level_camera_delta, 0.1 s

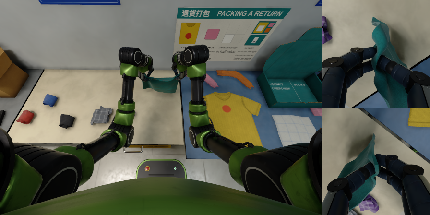R 95 560 499, 2 99 15, 64 10 -76, 0, tips 0 -6 146, 12 4 147, -12 5 147. L -86 591 514, -4 99 12, 70 -6 71, 0, tips 0 7 142, 12 -8 145, -12 -7 144. Base. Head 0 62. Camera 1614, 0 89 47, 100 0 0

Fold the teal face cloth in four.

R503518484503503500500t500530480i500477487m500477486 L498519486503499500500t500479488i500517492m500517492 B500500500 E501500
